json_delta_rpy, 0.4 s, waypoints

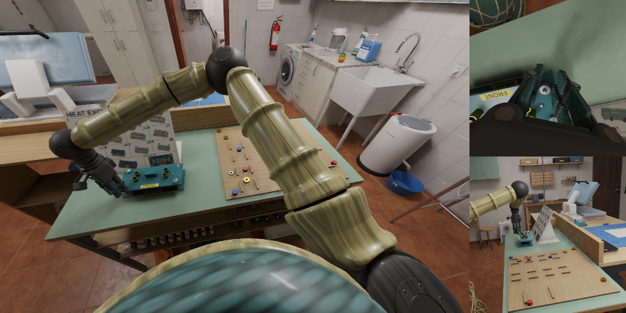R 595 295 73, 0 -1 -100, 65 76 -1, 26. Base. Head -19 46. Camera 126 -27 597, 66 -23 -71, -33 -94 0

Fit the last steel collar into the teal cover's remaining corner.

{"arm": {"position": {"x": -0.5, "y": 0.3, "z": 9.2}, "grip": 0.30}, "base": {"forward": 0.2, "left": 0.1, "turn_left": 0.0}}
